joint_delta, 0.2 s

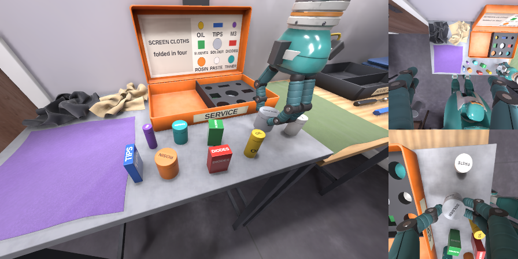R joints 92 73 -99 121 -93 64 65, 377 -243 64, 1 0 -100, -100 -2 -1, 34, tips 0 -27 146, 12 25 147, -12 25 146. L joints 126 49 -75 61 -66 115 -44, 484 147 469, 0 0 -100, 0 -100 0, 126, tips 0 75 145, 12 -74 147, -12 -74 147. Torso joints 484. Base. Head -15 42. Camera 189 -22 227, 72 -19 -67, -26 -97 0

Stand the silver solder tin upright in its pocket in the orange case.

R530517523496548535474485t500509497i500493498m500493498 L499499500499500500499500
